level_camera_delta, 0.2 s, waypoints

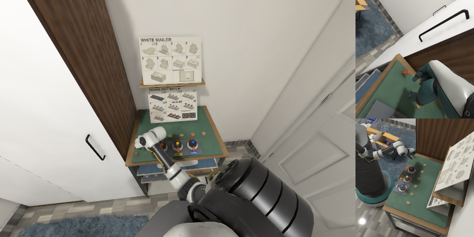R -222 661 444, -7 94 33, -99 -4 -10, 14, tips 15 26 124, 15 67 125, 6 43 75, -10 40 66, -21 39 60. Base. Head -43 42. Camera 753, 0 67 74, 100 0 0

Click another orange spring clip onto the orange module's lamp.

R452508496501499501499t500500500i500500500m500500500r500500500l501500499 B500500500
